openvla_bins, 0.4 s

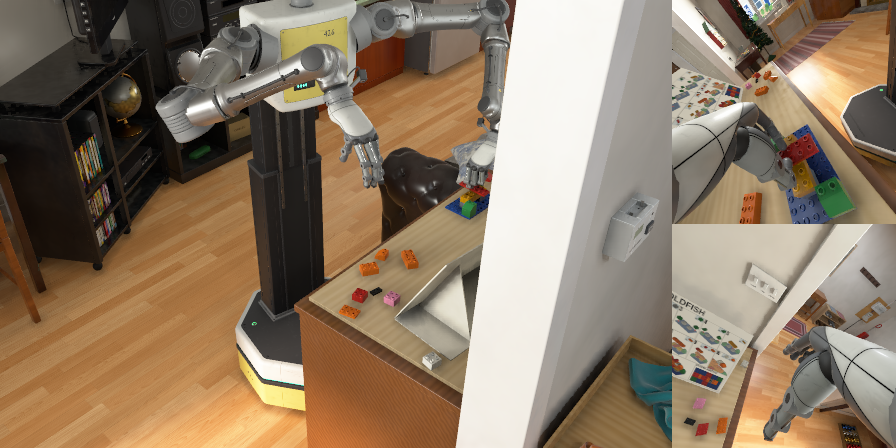R 55 -124 1464, 1 82 57, 53 48 -70, 104, tips 9 -10 133, 25 112 135, 7 113 135, -11 113 131. L 438 -120 2109, 0 82 57, 68 -42 60, 6, tips 17 -35 122, 19 -66 124, 7 -48 72, -11 -45 63. Base. Camera 1187, -2 -82 -57

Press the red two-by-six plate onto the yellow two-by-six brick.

128 128 128 128 128 128 255 128 128 128 128 128 128 128 128 128 128 128 128 127 133 132 124 129 124 0 128 128 128 128 128 128 128 128 128 128 128 128 128 128 128
